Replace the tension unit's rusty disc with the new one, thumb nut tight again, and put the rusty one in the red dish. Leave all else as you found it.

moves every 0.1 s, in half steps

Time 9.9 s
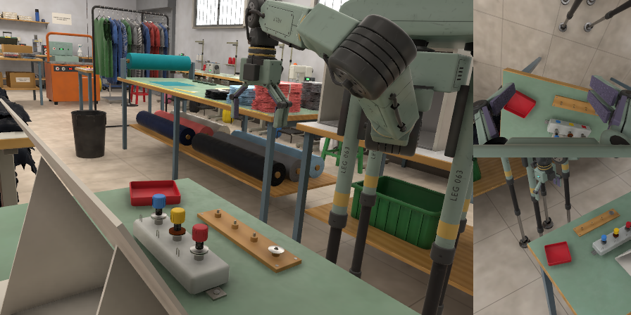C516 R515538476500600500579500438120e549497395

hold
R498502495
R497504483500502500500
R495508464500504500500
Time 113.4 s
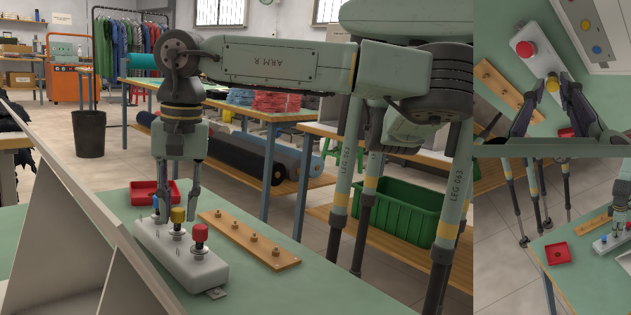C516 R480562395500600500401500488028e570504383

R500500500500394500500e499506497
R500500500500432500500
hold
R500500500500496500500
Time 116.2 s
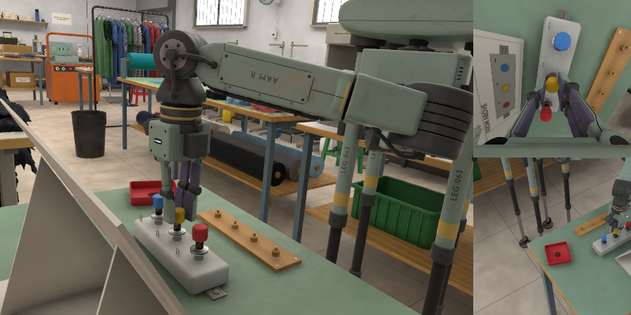C516 R480562395500600500575501567021e568517380

R500500500500612500500e498506499
R500500500500610500500e504488502
R500500500501610498500
R500500500500610500500
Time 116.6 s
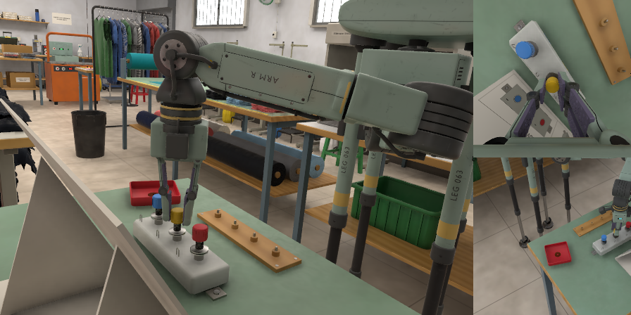C516 R480562395499600500600501503021e568517380

R500500500498608499500
R501500498498610499500e496504500
R501500498498610499500e501484503
R501500498498600499500
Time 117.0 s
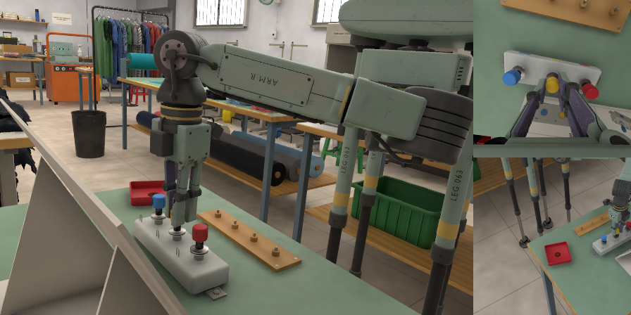C516 R480562395499600500574501432021e568517380

R500500500498590499500
R500500500501578498500
R500500500500562500500
R500500500500548500500
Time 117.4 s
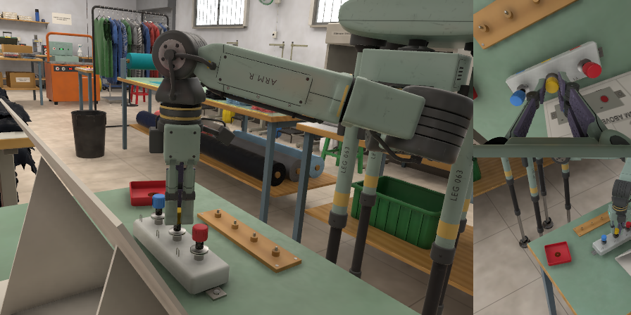C516 R480562395500600500518500402021e567518380

R500500500500534500500
R500500500500520500500
hold
hold
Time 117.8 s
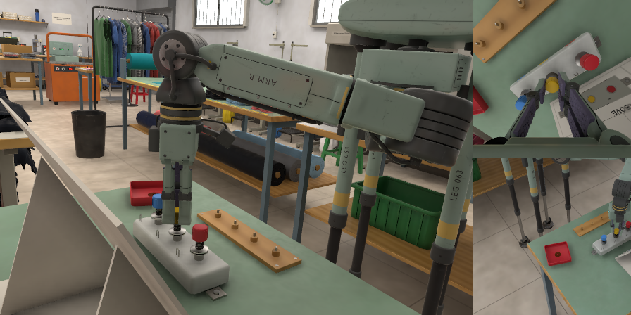C516 R480562395500600500503500400021e567519380

R500500500500502500515
hold
hold
hold
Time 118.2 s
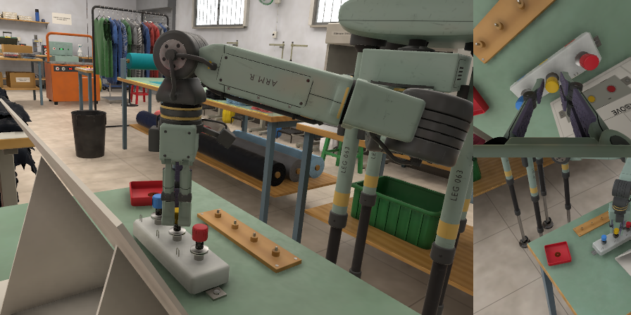C516 R480562395500600500502500400029e567519380

hold
hold
R500498500
R500490500
R500482500
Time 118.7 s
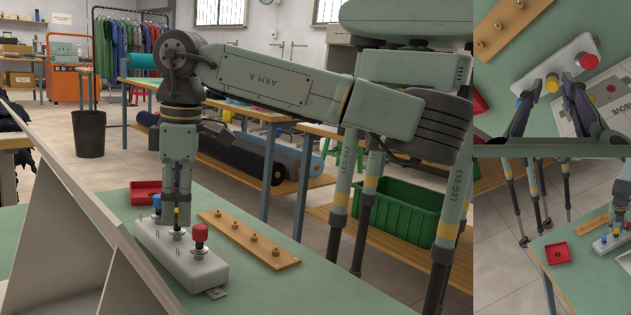C516 R480562395500600500502500400036e567518380

R500472500
R502466501500500500524
R512454508500494500500
R525446518500490500500
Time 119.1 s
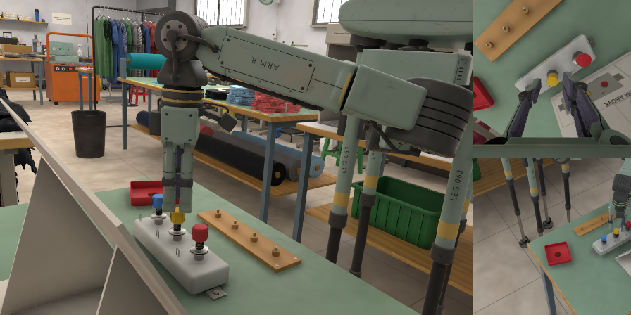C516 R480556396500600500502500400040e567515380

R547446535500486500500
R564454548500486500500
R568466549500486500500
R560474546501486498500
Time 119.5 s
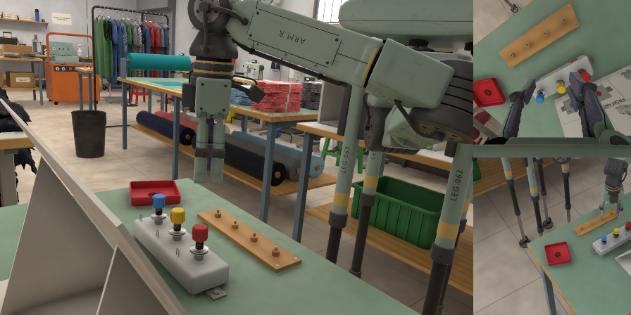C516 R492545404499600499513499401060e576509380

R544486534501486498500e533482500
R528492520503488499500
R514498509503492499500
R505500504
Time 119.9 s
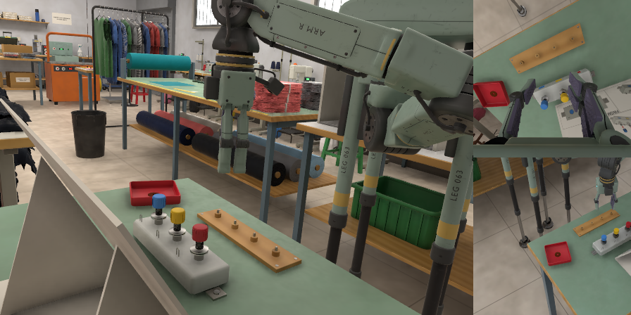C516 R499542409499600500521500402060e581507380

hold
R500500500
hold
hold
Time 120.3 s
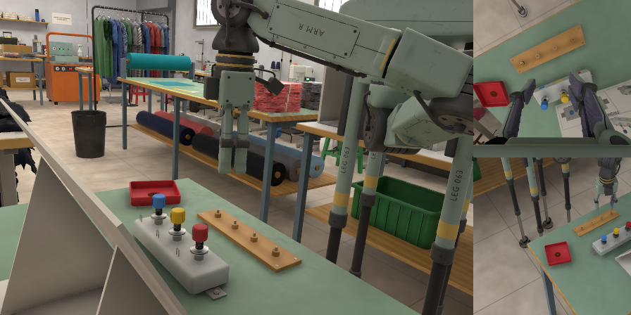C516 R499542410500600500521500402060e581507380

hold
hold
hold
hold
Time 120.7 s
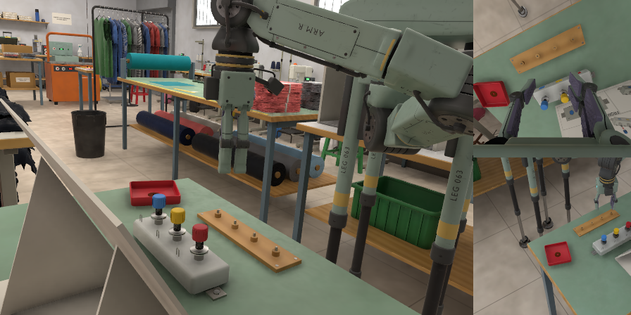C516 R499542410500600500521500402060e581507380

done
